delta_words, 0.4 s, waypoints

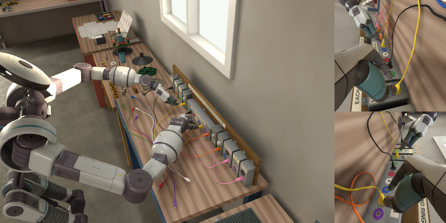R 100 1117 1304, 72 61 32, -39 -3 92, 8, tips 22 39 153, 23 80 155, 9 56 82. L -15 1116 1565, 72 63 27, -37 3 93, 9, tips 21 -38 153, 24 -81 155, 9 -54 84. Base. Camera 1194, -4 61 79, 100 7 0

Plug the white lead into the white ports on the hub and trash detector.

R left 20 up 11 near 27 cw 4 open 2t500498500i500500500m500501508 L left 32 up 3 near 3 ccw 10 open 1t500502500i500500500m500501508
